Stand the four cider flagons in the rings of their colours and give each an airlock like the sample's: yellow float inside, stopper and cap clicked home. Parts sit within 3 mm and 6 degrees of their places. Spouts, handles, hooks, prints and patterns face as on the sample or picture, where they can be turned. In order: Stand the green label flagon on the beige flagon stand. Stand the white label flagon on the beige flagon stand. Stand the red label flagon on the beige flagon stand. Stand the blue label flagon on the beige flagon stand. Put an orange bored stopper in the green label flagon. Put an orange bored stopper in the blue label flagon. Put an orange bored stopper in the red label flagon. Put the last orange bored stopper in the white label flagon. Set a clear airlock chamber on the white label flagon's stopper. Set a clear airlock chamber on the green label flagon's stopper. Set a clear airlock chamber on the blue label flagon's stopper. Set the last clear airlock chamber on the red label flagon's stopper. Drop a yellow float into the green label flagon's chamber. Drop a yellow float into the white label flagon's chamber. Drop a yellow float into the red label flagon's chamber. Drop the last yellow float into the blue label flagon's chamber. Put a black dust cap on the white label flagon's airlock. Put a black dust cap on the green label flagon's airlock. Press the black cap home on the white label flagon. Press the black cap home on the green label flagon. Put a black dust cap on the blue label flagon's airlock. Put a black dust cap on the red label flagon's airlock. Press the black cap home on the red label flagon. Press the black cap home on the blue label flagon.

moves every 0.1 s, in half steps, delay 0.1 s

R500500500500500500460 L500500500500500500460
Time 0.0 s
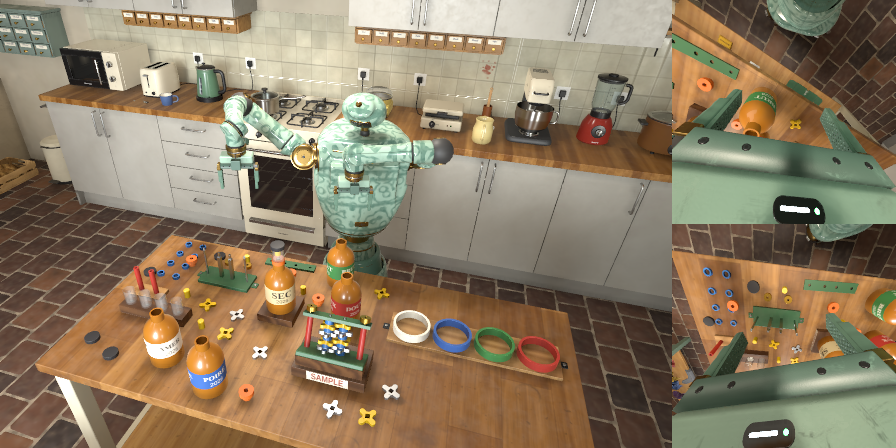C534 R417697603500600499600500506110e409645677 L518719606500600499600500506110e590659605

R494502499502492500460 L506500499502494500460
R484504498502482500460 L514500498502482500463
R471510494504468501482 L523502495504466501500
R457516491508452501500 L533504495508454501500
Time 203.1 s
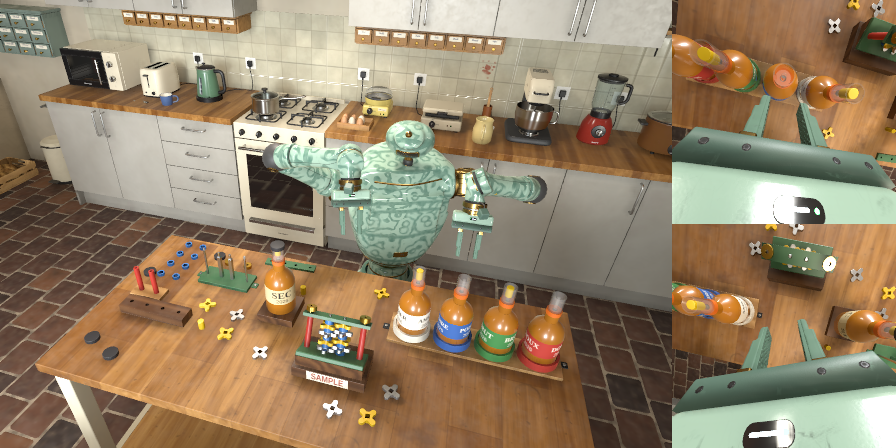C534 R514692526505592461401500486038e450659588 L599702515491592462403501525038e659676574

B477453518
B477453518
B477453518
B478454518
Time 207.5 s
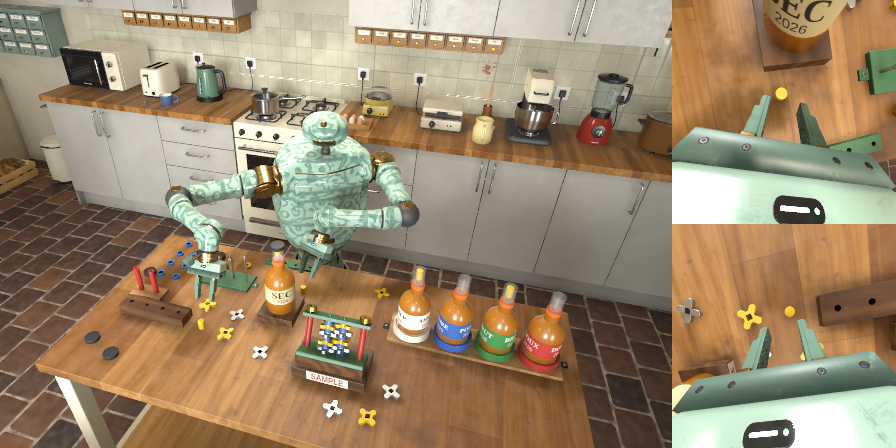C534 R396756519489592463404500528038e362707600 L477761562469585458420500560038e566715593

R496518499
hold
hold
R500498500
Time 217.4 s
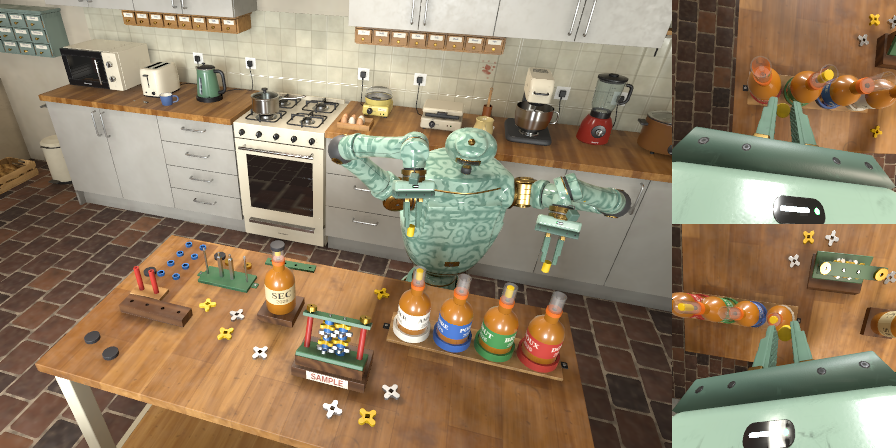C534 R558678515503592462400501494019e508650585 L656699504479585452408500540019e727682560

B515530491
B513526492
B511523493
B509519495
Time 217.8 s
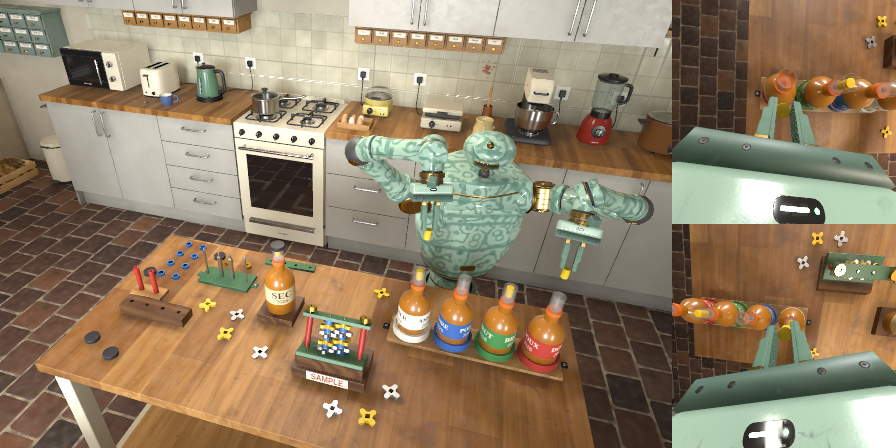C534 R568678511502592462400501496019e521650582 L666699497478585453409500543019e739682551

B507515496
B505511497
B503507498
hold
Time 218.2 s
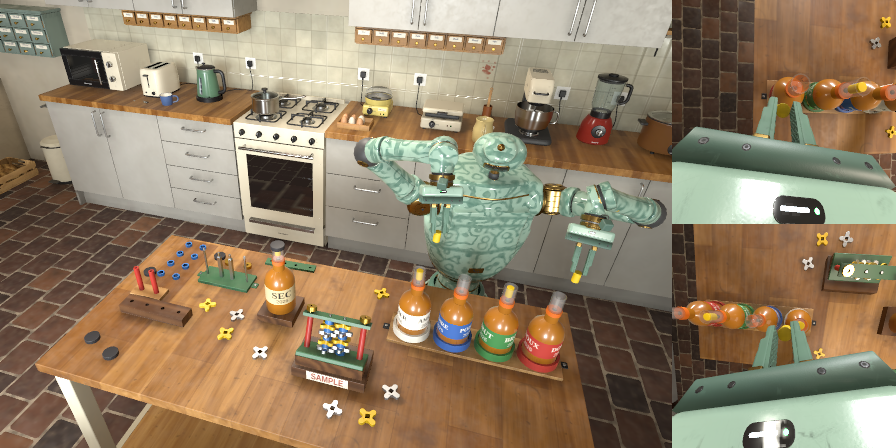C534 R574678508501592462400501498019e527650581 L672699493477585453410500544019e745682546

hold
hold
R512514502500492500500 L478502499500496500500
R528530502500484500500 L460506496500490500500
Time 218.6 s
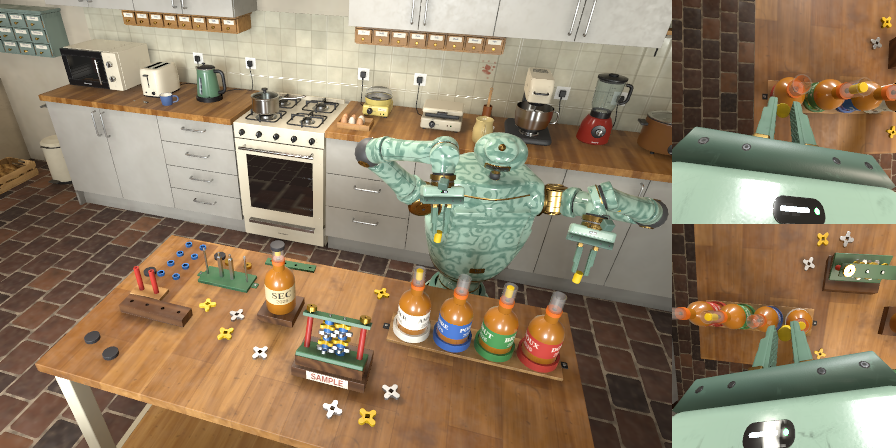C534 R574678508501592461400501498019e528650581 L672699493477585453410500544019e745682546

R542550502500476500500 L452506497500488500500
R554564502500468500500 L458506498498490500500
R560568503500464500500 L476504498
R560566505500466498500
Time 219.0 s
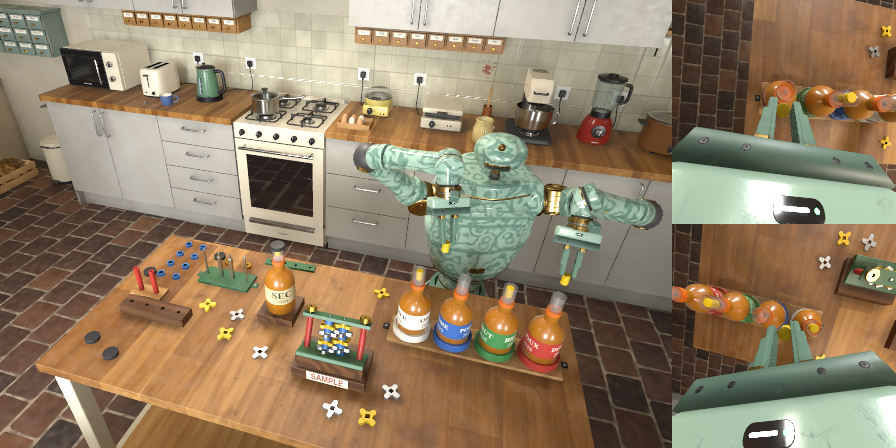C534 R583688509507592462402500481019e527654576 L663700492481585451407500537019e737680542

R548552505500472498500
R532534505500480500500
R514516502
hold
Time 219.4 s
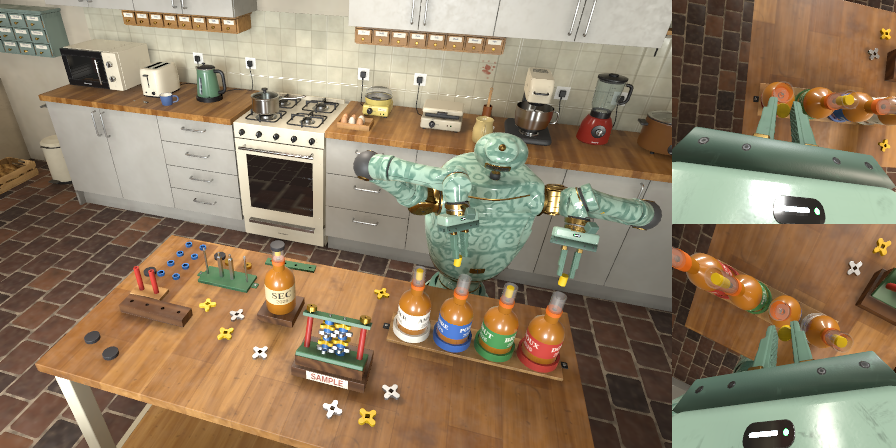C534 R594700509515592465408500461019e527657571 L662700492481585451407500537019e737680541

hold
hold
hold
R508504489 L492504485
R516508476498500498500 L485510467
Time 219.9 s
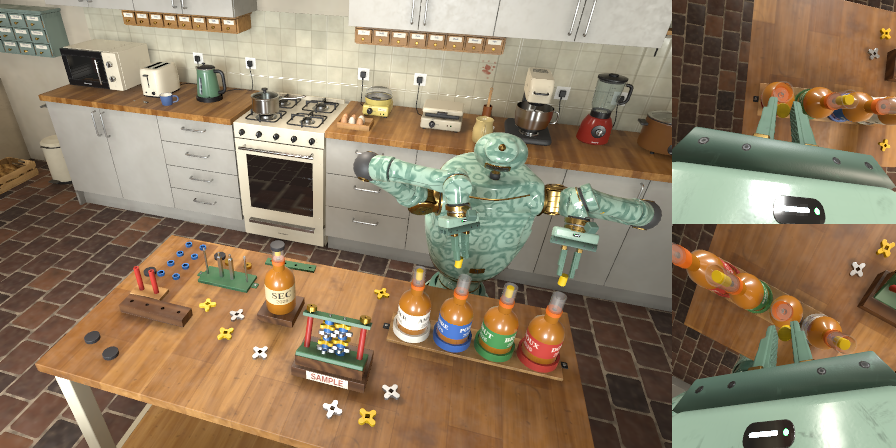C534 R594701509515592464408500460019e527657570 L662700491481585451407500537019e737680541

R519514466 L485520463
R517516468 L488526472500498500500
R513520482 L494528487
R505524493 L498526498
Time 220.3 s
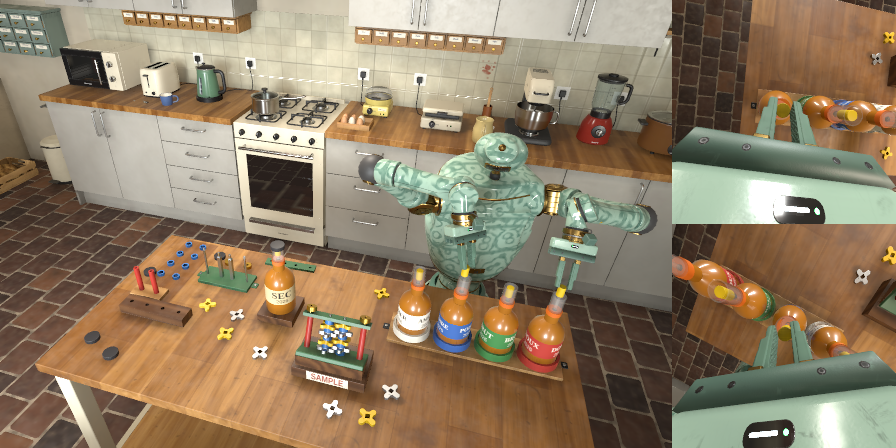C534 R598704502516592464408501460019e530657565 L659705484482585451407500536019e732682538

R502524500 L500524502
R502524502500498500500 L500522502
R500522502 L502512502
R500518502e493514493 L502504502
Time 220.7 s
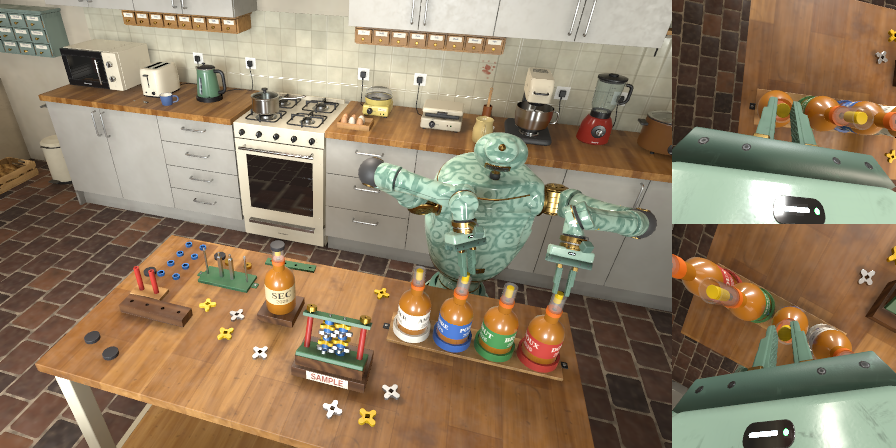C534 R599710501516592464409500460019e530659563 L658711484481585451407500536019e733685537

hold
R500502502
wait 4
R502498500
hold
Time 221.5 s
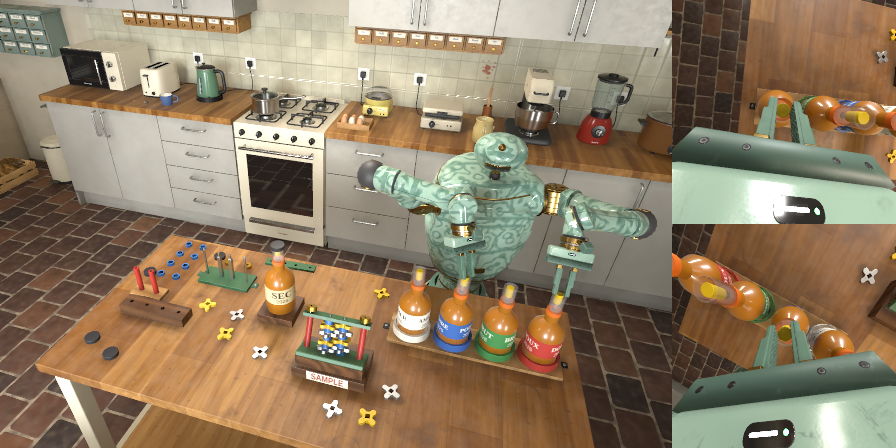C534 R598712501516592464409500460019e530661562 L659711484481585451407500536019e733686537

hold
R502498502500500500513 L500498500500500500513
hold
hold
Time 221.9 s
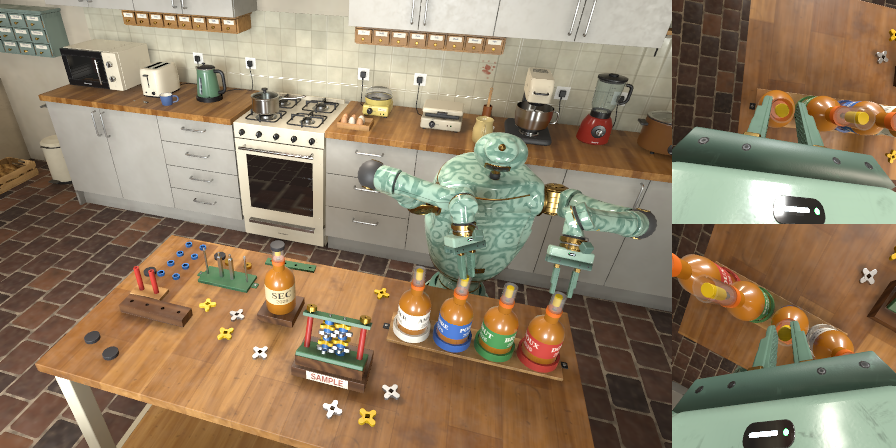C534 R599712501516592464409500460019e530660562 L659711484482585451407500536032e733685537

hold
hold
hold
R500496502 L500496502
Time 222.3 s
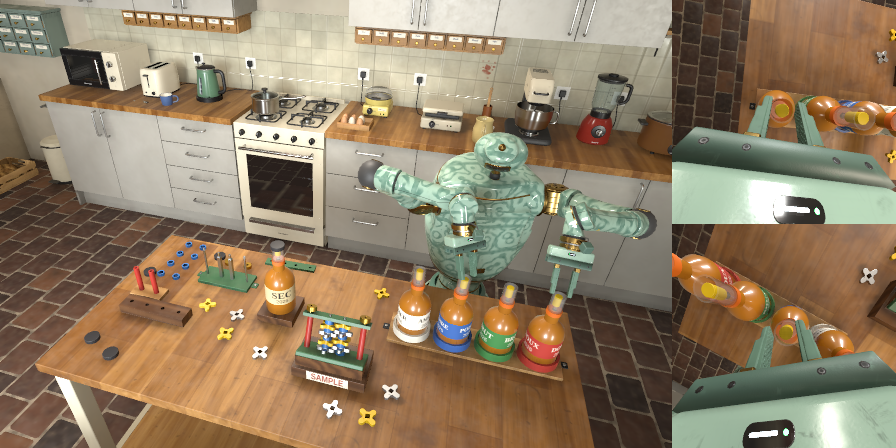C534 R599712501516592464409500460032e530660562 L659711484482585451407500536032e733685537

R500478502 L500480502
R498460502500502500500 L500462502500500500525
R483448506498508500500 L500456502
R468448511498516500525 L500460500
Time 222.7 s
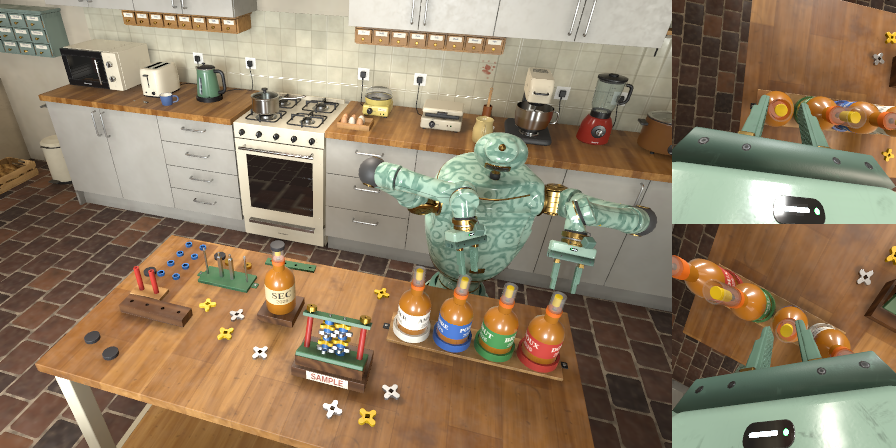C534 R598706502516592464408500461032e531659563 L659705484481585451407500536055e732683538

R451458519500524500500 L500476500
R438466523500530500500 L500490502
R434468524500534500500
R433468526500534500500
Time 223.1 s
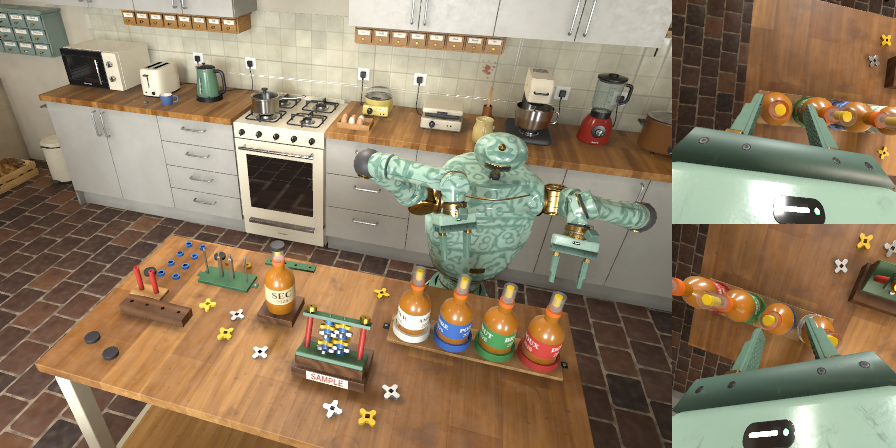C534 R587697506509592461402501479057e527656572 L659701484481585451407500536057e731680538

R444474522500528502500e483502534
R463484515502518502500
R483492506502510502500
R496498501
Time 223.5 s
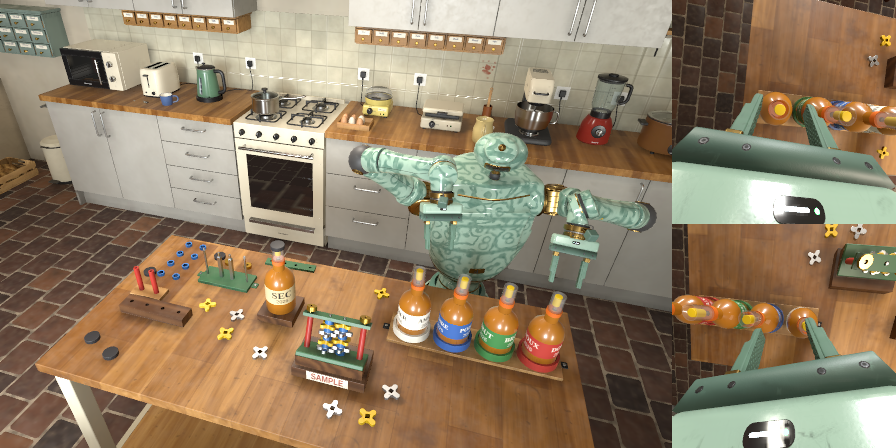C534 R576692509502592460400501497057e523656580 L659701484481585451407500536057e731680538

hold
hold
hold
B500499500
R500498502 B499496500
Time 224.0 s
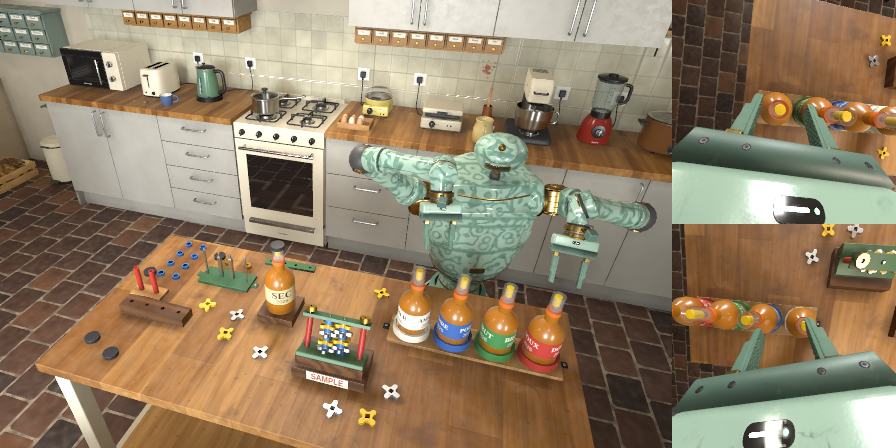C534 R576692509501592461400500498057e523656580 L659701484481585451407500536057e731680538

B497493500
B496491500
B495488500
B494485500
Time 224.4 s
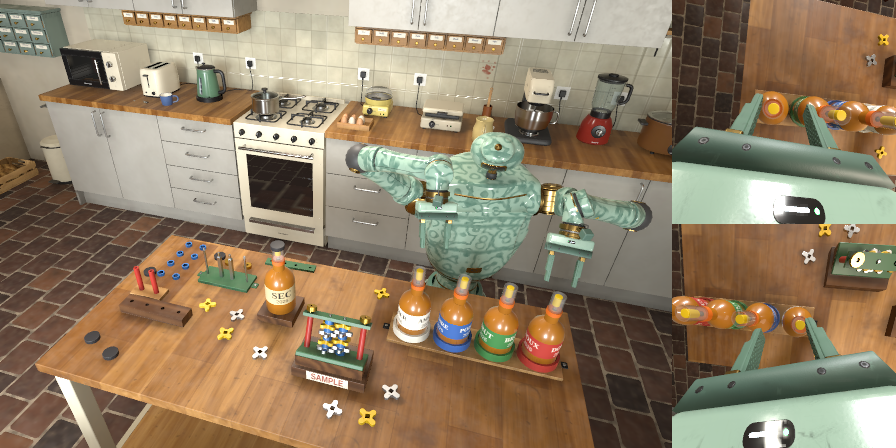C534 R572692511501592461400500498057e521656581 L655701485481585451407500536057e729680539

B493482500
B492479500
B491477500
B490475500
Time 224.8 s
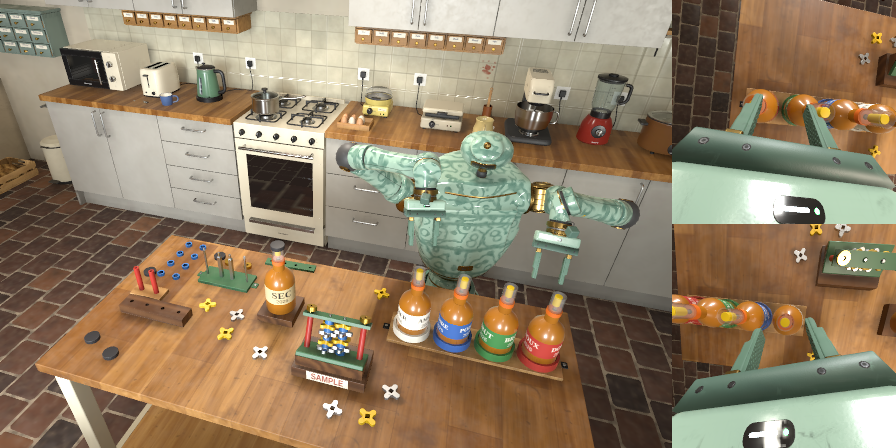C534 R565692513501592461400500497057e513656584 L648701488481585451407500536057e721680542

B489472500
B488470500
B487468500
B486465500
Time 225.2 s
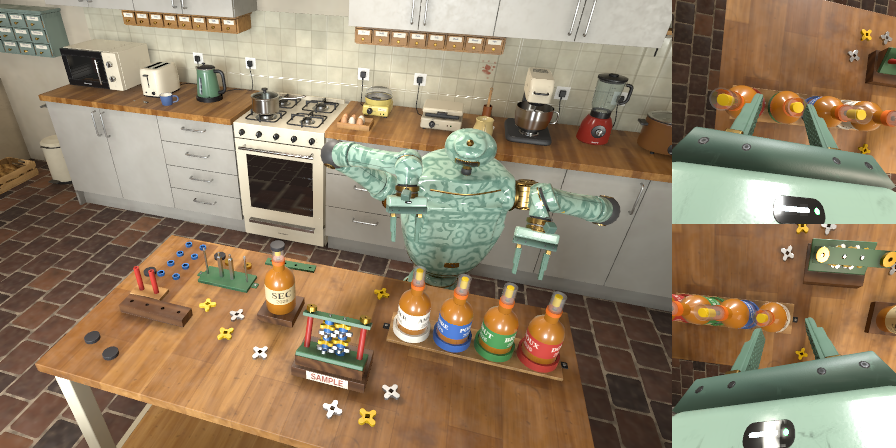C534 R551692519501592461400500498057e501656588 L634701493481585451407500536057e708680547

B486463500
B485462500
B484460500
B484458500
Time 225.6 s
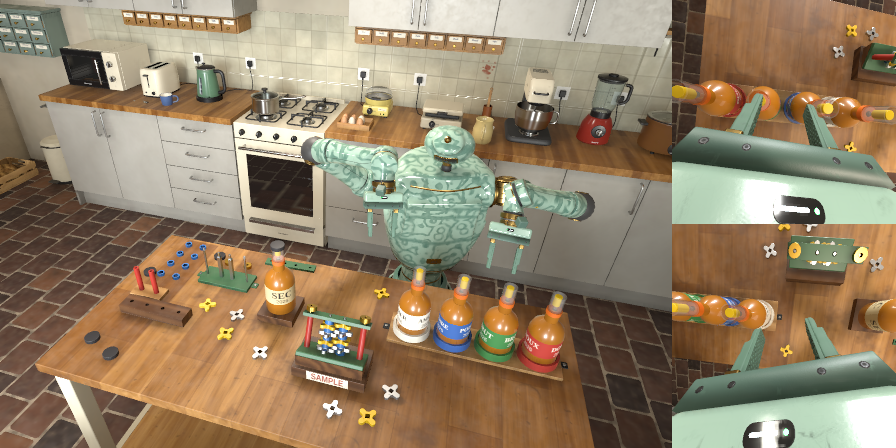C534 R534692525501592461400500498057e484656594 L617701499481585451407500536057e692680553

B483457500
B482455500
B482454500
B481452500
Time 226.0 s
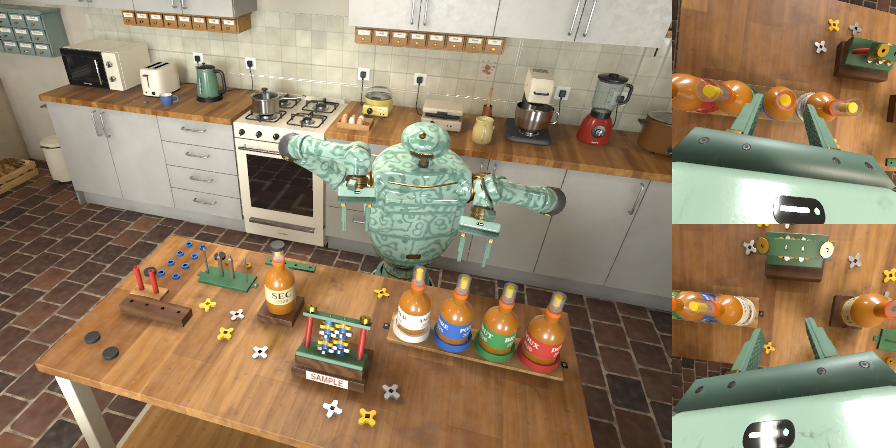C534 R515692532501592461400500497057e465656601 L597701507481585451407500536057e673680560

B481451500
B481451500
B480450500
B480449500
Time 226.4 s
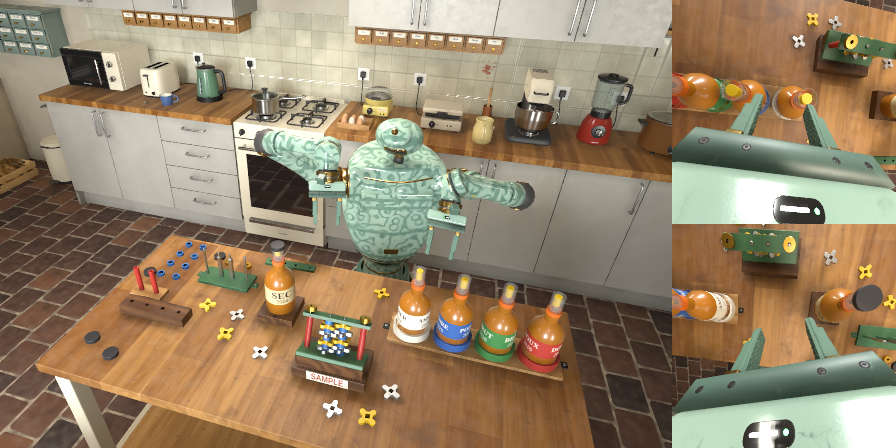C534 R495692539501592461400500497057e443656609 L578701514481585451407500536057e651680568

B480449499
B480449499
B479448500
B479448501
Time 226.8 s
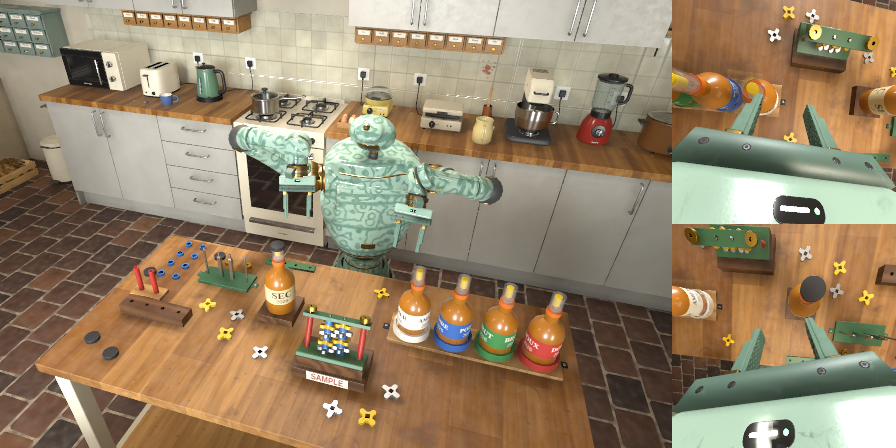C534 R472692547501592461400500498057e420656618 L555701522481585451407500536057e628680576

B480449500
B480449500
B480450500
B481451500
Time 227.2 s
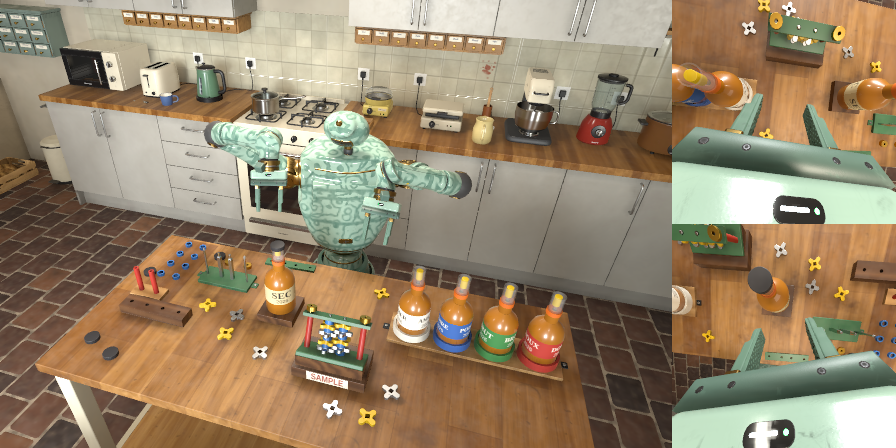C534 R446692557501592461400500498057e397656626 L529701532481585451407500536057e605680585

B481452500
B481452500
B482453500
B482455500
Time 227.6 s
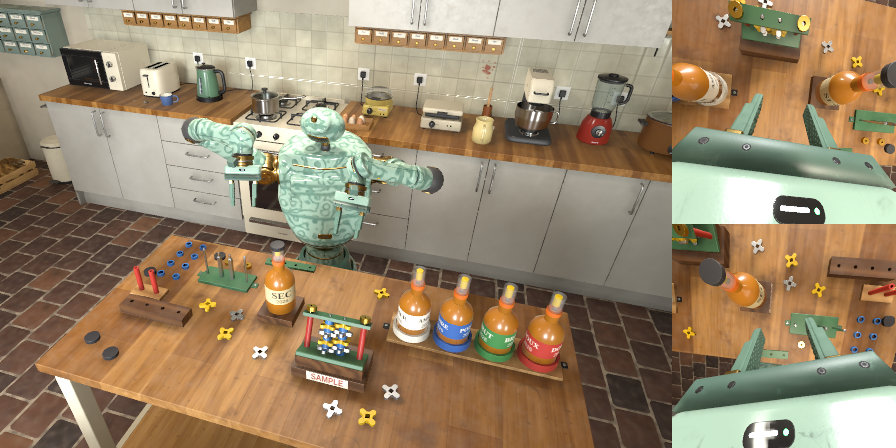C534 R427692564501592461400500498057e375656635 L510701539481585451407500536057e583680593

B483456500
B483458500
B484459500
B484460499
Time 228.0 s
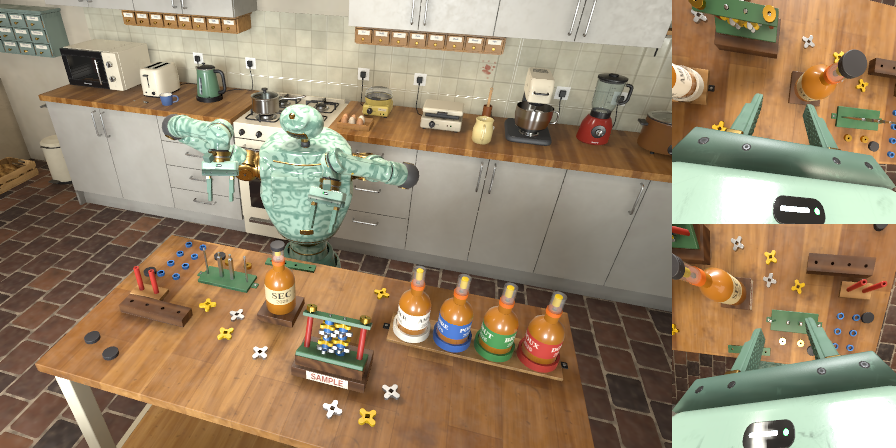C534 R407692571501592461400500498057e355656642 L490701546481585451407500536057e563680600

B485462500
B486465500
B487467500
B488469500
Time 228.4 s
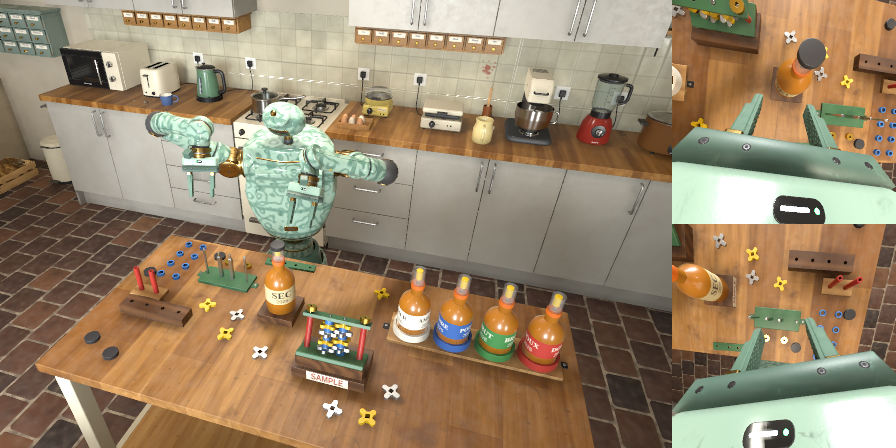C534 R388692579501592461400500498057e338656648 L471701553481585451407500536057e546680606

B489471500
B490473500
B490476500
B491479500
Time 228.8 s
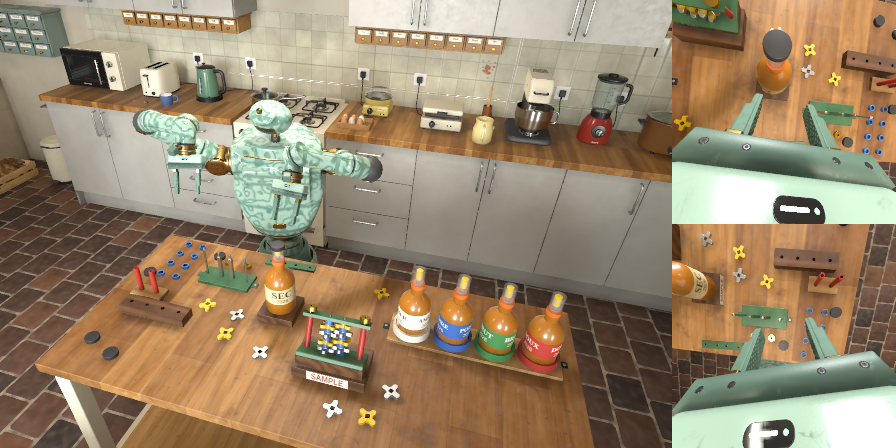C534 R375692583501592461400500498057e325656653 L458701558481585451407500536057e532680611

B492481500
B494483500
B495486500
B496489500
